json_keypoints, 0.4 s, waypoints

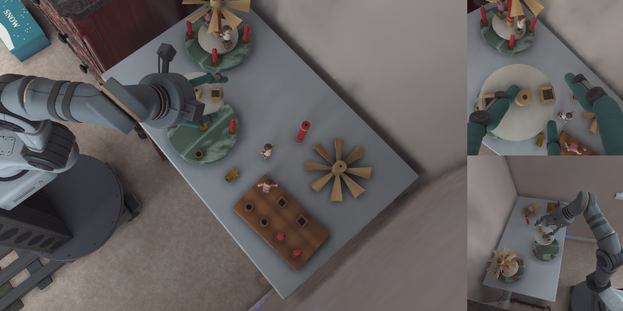R 536 -310 250, 62 9 -78, 78 -9 61, 81. Camera 323 -652 1051, 20 23 -95, 77 -63 0
{"arm": {"points": [461.2, -320.4, 343.6, 496.0, -305.5, 218.9, 575.5, -314.4, 281.3]}}

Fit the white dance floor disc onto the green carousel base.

{"arm": {"points": [461.2, -319.5, 210.2, 497.6, -305.4, 86.8, 573.8, -313.5, 146.6]}}
